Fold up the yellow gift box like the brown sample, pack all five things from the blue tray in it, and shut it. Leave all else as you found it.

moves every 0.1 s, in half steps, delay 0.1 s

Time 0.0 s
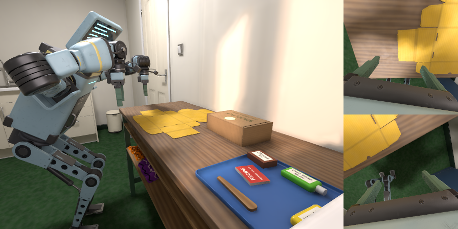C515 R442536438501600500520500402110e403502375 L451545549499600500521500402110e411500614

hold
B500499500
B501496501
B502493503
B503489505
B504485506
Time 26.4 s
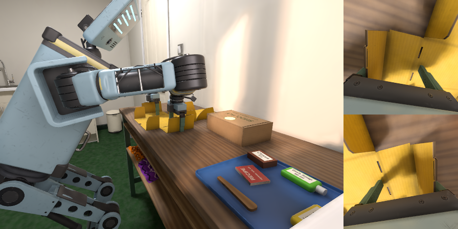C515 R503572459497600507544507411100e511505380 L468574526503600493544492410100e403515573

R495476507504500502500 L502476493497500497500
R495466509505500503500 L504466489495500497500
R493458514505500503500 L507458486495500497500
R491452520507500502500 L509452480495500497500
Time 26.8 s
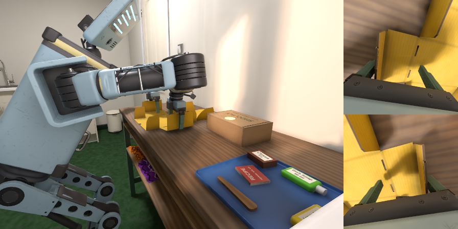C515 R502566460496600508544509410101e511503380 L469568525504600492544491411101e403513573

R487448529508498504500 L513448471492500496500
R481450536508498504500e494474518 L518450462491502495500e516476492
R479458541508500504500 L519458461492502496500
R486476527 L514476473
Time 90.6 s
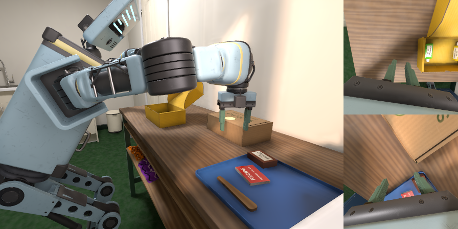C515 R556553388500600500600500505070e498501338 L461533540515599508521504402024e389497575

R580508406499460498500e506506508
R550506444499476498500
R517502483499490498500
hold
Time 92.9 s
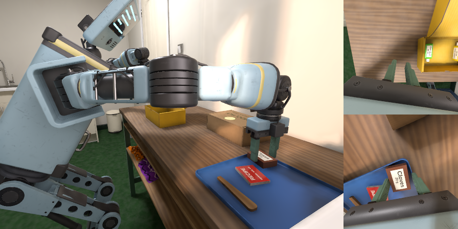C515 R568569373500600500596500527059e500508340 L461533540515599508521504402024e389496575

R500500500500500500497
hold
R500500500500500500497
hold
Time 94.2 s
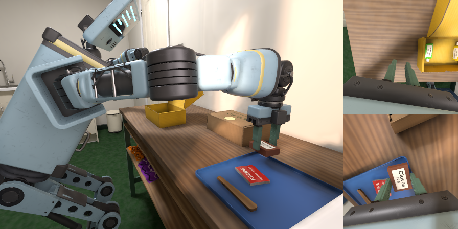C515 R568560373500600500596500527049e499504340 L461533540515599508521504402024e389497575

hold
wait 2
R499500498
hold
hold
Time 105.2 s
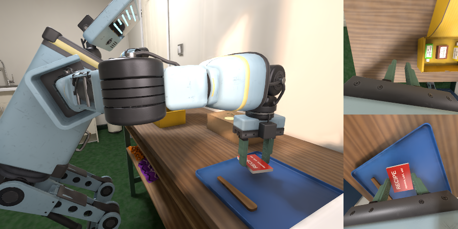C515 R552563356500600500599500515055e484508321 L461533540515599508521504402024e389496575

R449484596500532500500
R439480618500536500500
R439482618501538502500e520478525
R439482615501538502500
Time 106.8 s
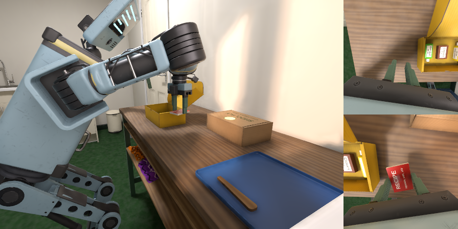C515 R504548451500600499561499421055e507486379 L461533540515599508521504402024e389496575

R450494622503518500500e488486621
R451496623503514500500e479492623
R454500618502514499500e471498619
R459520601500512500500e471512604
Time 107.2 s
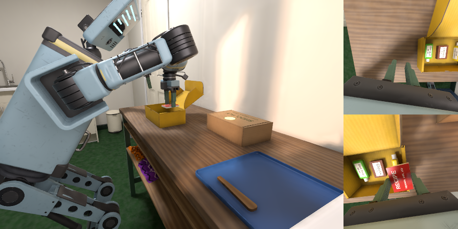C515 R493547477500600500549500413055e502484405 L461533540515599508521504402024e389496575

R468544581500508500500e478528583
R483568545502504499500e491534549
R496578514e504538520
R502568499e508532504
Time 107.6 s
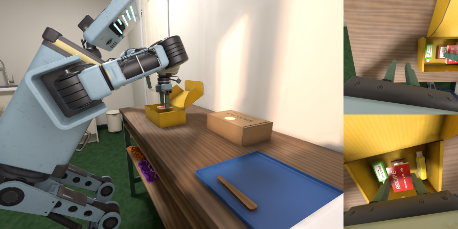C515 R488557492500600500544499410055e500491418 L461533540515599508521504402024e389496575

R503548497
R502528499
R500514500500500500510
R500504500500500500508
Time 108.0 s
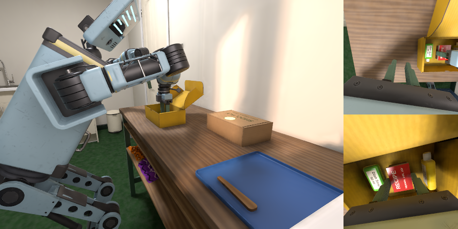C515 R488566492500600500544500410055e501494418 L461533540515599508521504402024e389497575

hold
R502500499
hold
hold
hold
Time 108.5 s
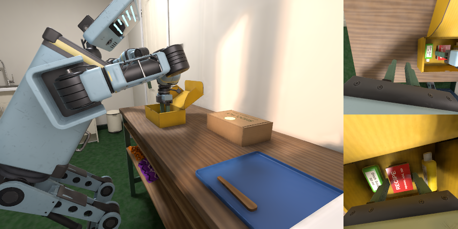C515 R488567492500600500544500410063e501495418 L461533540515599508521504402024e389497575

R499458498
R499414496
R504400483500498500500e496448473
R514414463500492500484e503454456
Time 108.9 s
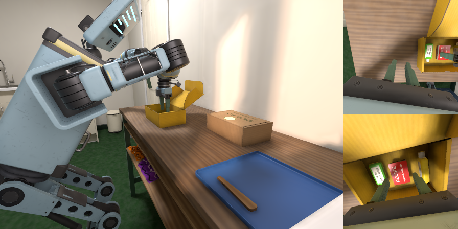C515 R488553490500600500545500411063e500488415 L461533540515599508521504402024e389497575

R530448426500484500500e519470422
R543484395498476501500e532494394
R550504381498472501500e530506382
R550508381498472501500e523514377
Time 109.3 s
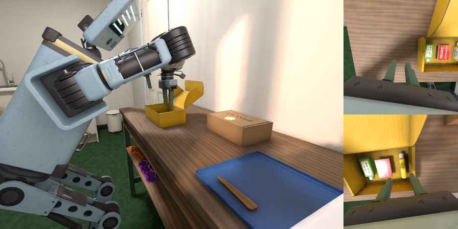C515 R496546470500600500559500419047e505485394 L461533539515599508521504402024e389497575

R547506381500472500500e513516378
R543506379500470500500e504520375
R542508378498466501500e494522376
R539508377498462501500e484526376
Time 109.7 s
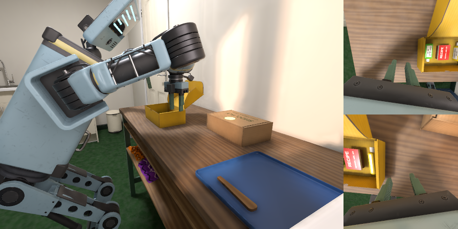C515 R506548443500600501576500435047e506489367 L461533540515599508521504402024e389496575

R536506377500462500500e473530379
R536506377499462498500e464532384
R538508376499462498500e455532392
R536508377498462501500
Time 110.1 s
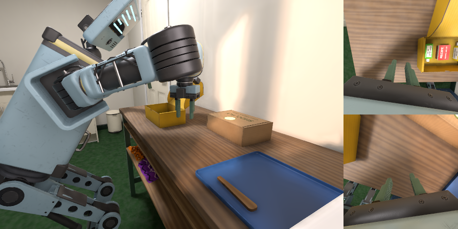C515 R513550416500600501591500459047e498496341 L461533540515599508521504402024e389497575

R537506379498462501500
R539506377499462498500
R539506377499462498500
R536508377498462501500
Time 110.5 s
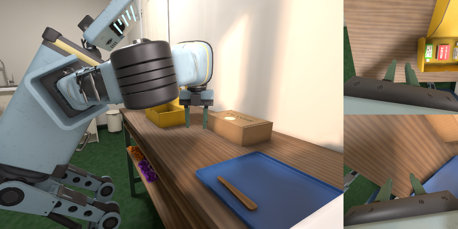C515 R521551389500600501599500486047e485505322 L461533540515599508521504402024e389496575

R536508377498460501500
R538506376499460498500
R538506376499462498500
R539506377499462498500
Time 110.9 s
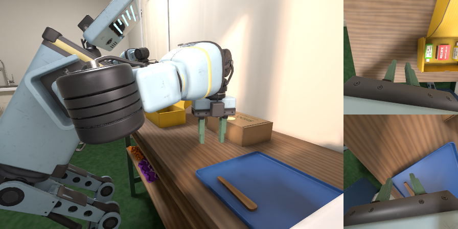C515 R528553362500600501599500515047e473512312 L461533540515599508521504402024e389496575

R539508377499462498500
R535506386497464500500
R524504428498476501500
R509500477
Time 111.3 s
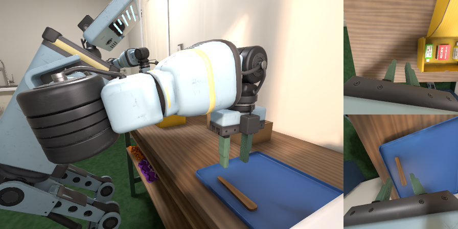C515 R535554339499600500592500538047e467515308 L461533539515599508521504402024e389496575

hold
R503500503499500498500
hold
R501506502500500500490
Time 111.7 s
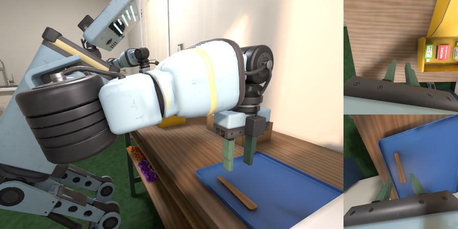C515 R535554339500600500592500539047e467514308 L461533540515599508521504402024e389496575

R500540500
R498574501
R500580500
R500566500
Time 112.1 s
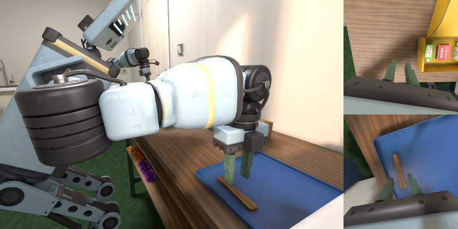C515 R535567339500600500592500539037e466515308 L461533539515599508521504402024e389496575

R499538498
hold
hold
R500498500500500500477
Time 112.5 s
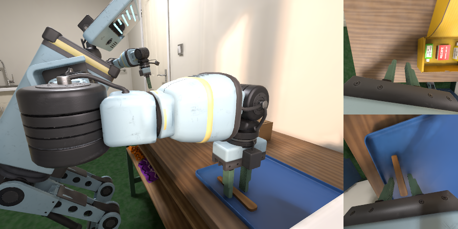C515 R535572339500600500592500539037e466516308 L461533540515599508521504402024e389496575

hold
hold
hold
hold
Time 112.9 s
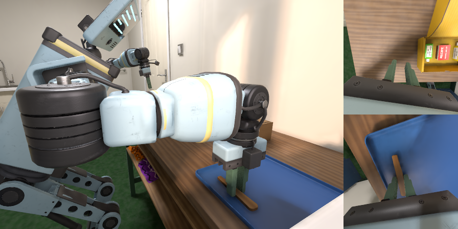C515 R535571339500600500592500539018e466516308 L461533540515599508521504402024e389496575

hold
R500494500500500500495
R501466502
R501440502
R500454500
R500482500
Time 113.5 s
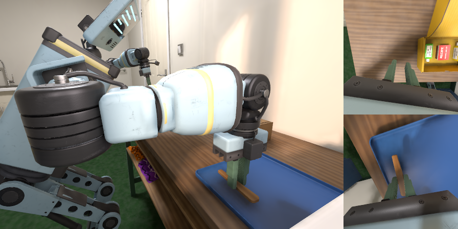C515 R535563339500600500592500539018e466515308 L461533540515599508521504402024e389496575

R500498500
hold
R496500508500504500506
R485494551500518500500
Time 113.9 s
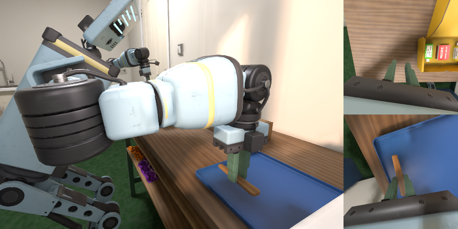C515 R535562339500600500592500539018e466515308 L461533540515599508521504402024e389496575

R470488599500534500500
R464484623500540500500
R462484624500540500500
R464484623500542500500
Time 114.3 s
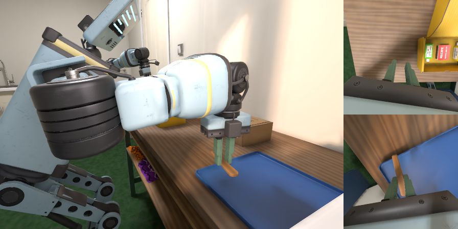C515 R529560360500600499599500515018e473513312 L461533540515599508521504402024e389496575

R464484623501542502500
R463484621501542502500e562478550 Le502500499
R463484621500542500500e564472559
R464482623502542499500e566470570
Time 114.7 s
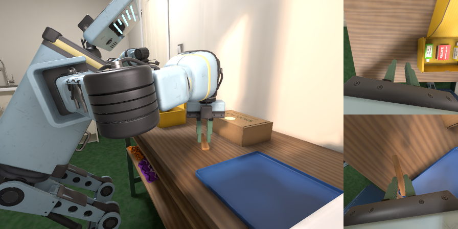C515 R522556387500600499599500484018e486508323 L461533540515599508521504402024e389496575

R464486623503542500500
R464484623501542502500
R464484623500542500500
R464484623500542500500e551468603
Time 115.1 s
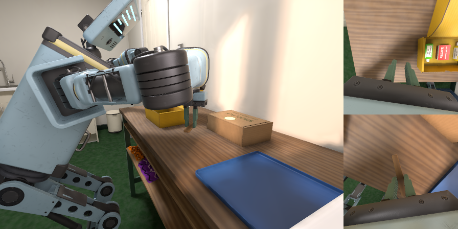C515 R514552414500600499589500455018e501503342 L461533539515599508521504402024e389496575

R465484622502542499500e542466611
R464484620502542499500e533470613
R464486620500542500500e524472620
R461488623501536502500
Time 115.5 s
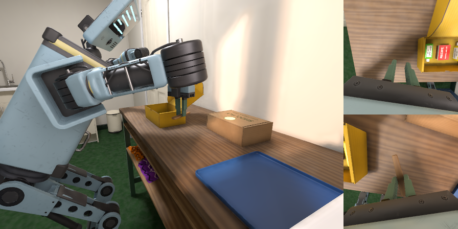C515 R506549440500600499571499430018e508496368 L461533540515599508521504402024e389496575

R457490621502528499500
R454492618502520499500
R452496617500516500500e485486624
R450498619500512500500e474484622
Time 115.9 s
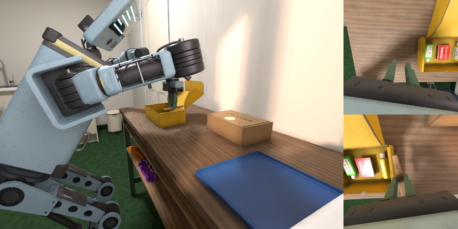C515 R497547467500600499556499417018e508493395 L461533540515599508521504402024e389496575

R450498619502510499500
R450498619503512500500
R452502615503512500500
R458522600502510499500e451512595
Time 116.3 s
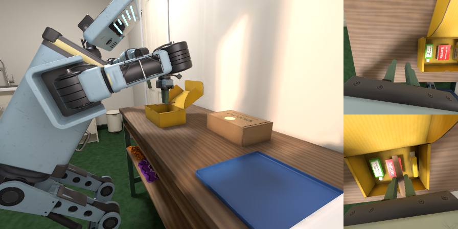C515 R486547493499600499548500412018e499493421 L461533540515599508521504402024e389496575

R467544576502506499500e460522571
R483566542e482534538
R497578513e500540516
R502568499
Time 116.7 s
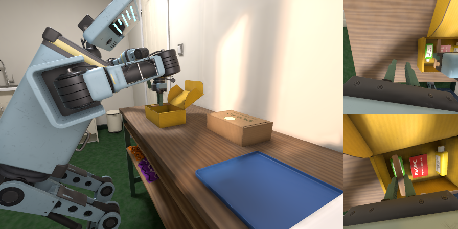C515 R481557507500600500545500410018e494499432 L461533540515598508521504402024e389496575

R500548497
R500528500
R500514500500500500513
R502506499
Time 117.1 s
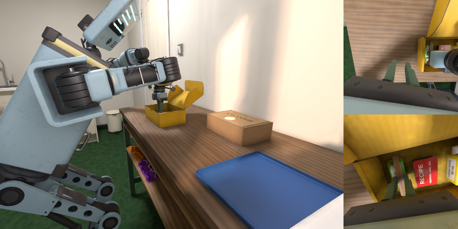C515 R481566506500600500545500411018e494503432 L461533540515599508521504402024e389496575

hold
hold
R500500500
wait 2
R503458495 L526484497507534502536
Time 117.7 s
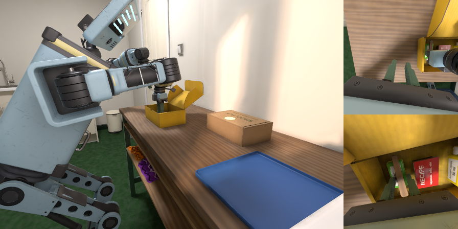C515 R481567506500600500545500411031e495504432 L461533540515599508521504402024e389496575

R509416485500502500500 L552468494515568506500
R519402466e512442464 L563462492518580506500
R526418450502500499540e521448447 L562464493516580507500e555478476
R535442435510500497540e538464414 L560462495518580506500
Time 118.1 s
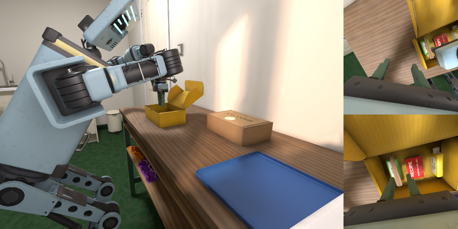C515 R484549500500600501544500410039e497493424 L474526538516598509467514407060e401493571

R543468423522502495540e552482380 L560462492517580504500
R549488415527502496540e552500364 L563468492517582504500
R550496412529502494540e540510363 L567472497518582506500
R549504415532504495527e528516358 L579478502518582506500
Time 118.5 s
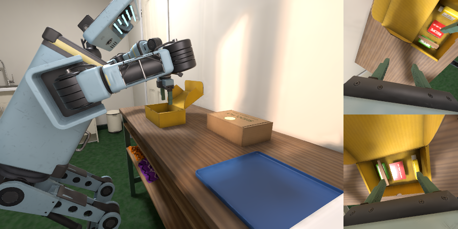C515 R494544482505598520543515411097e507492396 L487518537518598511419521445060e412489564

R548512417535504495500e517532351 L593484506517582504500
R549520418537506495500e503544350 L603492509517580504500
R549528424539508494500 L606500509517580504500
R539544434535508495500 L599516510517576504500
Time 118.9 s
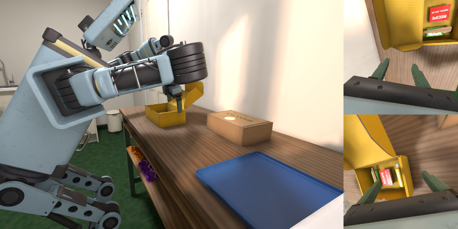C515 R505549464512588546541538417110e508501363 L509517538520597510402520503060e427488552

R527554452526506497500 L581538511515564503500
R515538474514504499500 L552576509511540501500e530532483
L522600505504514499500e506544513
R500502500 L504574505
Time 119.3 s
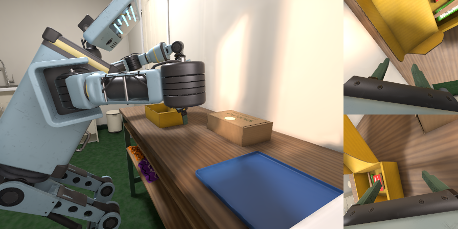C515 R508556457515581556539547421110e505509350 L520531539521597511408516535060e435494547

R500502500 L500528503
hold
hold
R502512499 L496528501
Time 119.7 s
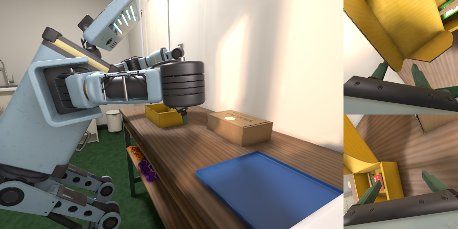C515 R508556457515582556539547421110e505509350 L520534540522597511408517534060e434496549

R502522499 L492550499500500500495
R502524499 L485540494
R502518499 L479508487500500500491
R502516499 L473482483
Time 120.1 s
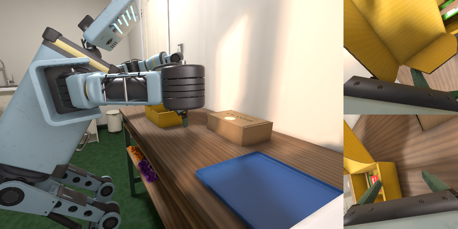C515 R509559457515581557539548421110e505511350 L517541538522597511408517534050e432500552

R502518499 L472466482498500501500
L469458481
L462456479e479472512
L451460475500500503500e476474515
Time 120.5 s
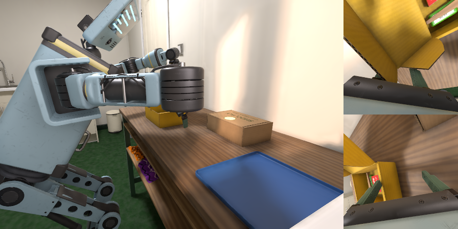C515 R509560457514580558539550422110e505512349 L510532534522597510408517534051e428496555

L442466470498500504500e471480519
L434484467497496503500e469490523
R500516497492500499500 L428500463497492503500e466496525
L431516463495490504500e469500523
